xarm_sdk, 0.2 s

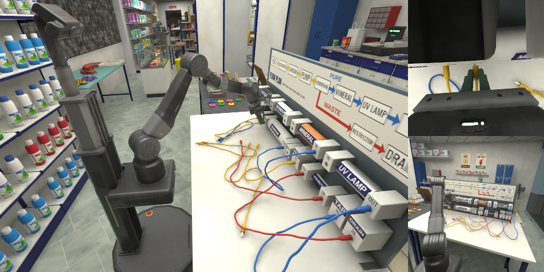R 700 271 83, 36 0 -93, 1 -100 1, 12. Base. Camera 304 -789 635, 4 86 -51, 100 -7 -5
arm.set_servo_cartesian([700.5, 270.9, 82.9, 179.6, -20.8, 0.9])
arm.set_gripper_position(96)
base.move(0.0, 0.0, 0.0)

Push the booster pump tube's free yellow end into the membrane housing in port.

arm.set_servo_cartesian([714.8, 269.8, 83.4, 179.6, -22.7, 0.9])
arm.set_gripper_position(0)
base.move(-0.2, 0.0, 0.0)
